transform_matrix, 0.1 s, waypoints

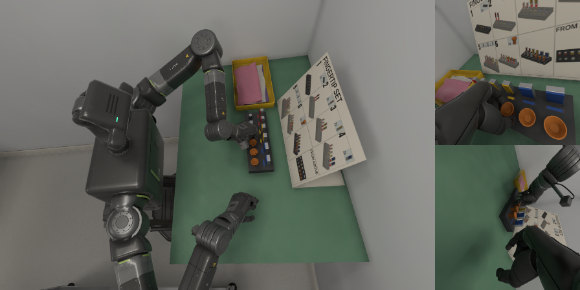R 414 -199 87, 56 -9 -82, 16 99 0, 25, tips 15 19 125, 15 75 126, 6 43 74, -10 40 66, -21 40 59. L 461 69 49, 16 -16 -97, -78 -63 -2, 3, tips 16 -35 124, 16 -62 125, 7 -45 63, -11 -43 56, -22 -42 51. Base. Camera 394 -324 846, -9 46 -89, 99 -9 -14
right matrix: -0.810 0.162 0.564 0.414 0.132 0.987 -0.093 -0.199 -0.571 -0.001 -0.821 0.087; gripper: 0.025; thumb: 0.015 0.019 0.125; index: 0.015 0.075 0.126; middle: 0.006 0.043 0.074; ring: -0.010 0.040 0.066; little: -0.021 0.040 0.059
left matrix: 0.606 -0.780 0.157 0.461 -0.764 -0.626 -0.159 0.069 0.222 -0.024 -0.975 0.049; gripper: 0.003; thumb: 0.016 -0.035 0.124; index: 0.016 -0.062 0.125; middle: 0.007 -0.045 0.063; ring: -0.011 -0.043 0.056; little: -0.022 -0.042 0.051
base: 0.000 0.000 0.000

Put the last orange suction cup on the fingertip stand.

right matrix: -0.812 0.171 0.558 0.414 0.141 0.985 -0.096 -0.198 -0.566 0.001 -0.824 0.087; gripper: 0.026; thumb: 0.014 0.018 0.125; middle: 0.006 0.043 0.075; little: -0.022 0.040 0.059
left matrix: 0.606 -0.780 0.157 0.461 -0.764 -0.626 -0.159 0.068 0.223 -0.024 -0.975 0.049; gripper: 0.000; thumb: 0.016 -0.037 0.123; index: 0.016 -0.058 0.124; middle: 0.007 -0.044 0.064
